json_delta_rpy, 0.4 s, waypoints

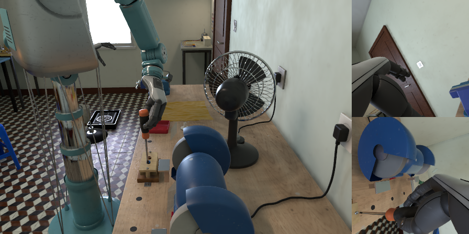R 58 -628 212, -47 8 -88, -17 -99 0, 22, tips 15 28 124, 21 64 125, 4 67 126. L 365 305 223, 71 -22 -67, -70 -10 -71, 96, tips 15 12 123, 21 -106 124, 4 -106 125. Base. Camera -335 -1312 577, 54 74 -41, 80 -60 -2

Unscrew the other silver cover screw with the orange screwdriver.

{"right": {"position": {"x": 0.0, "y": 0.0, "z": -4.0}, "rotation": {"roll": -0.2, "pitch": -0.1, "yaw": -0.1}, "grip": 0.07, "thumb": {"thumb_x": 1.7, "thumb_y": 19.9, "thumb_z": -6.0}, "index": {"index_x": -0.8, "index_y": -12.6, "index_z": -3.7}, "middle": {"middle_x": -0.3, "middle_y": -6.1, "middle_z": -2.7}}, "left": {"position": {"x": -0.2, "y": 0.1, "z": 0.2}}, "base": {"forward": -0.2, "left": -0.5, "turn_left": 0.0}}
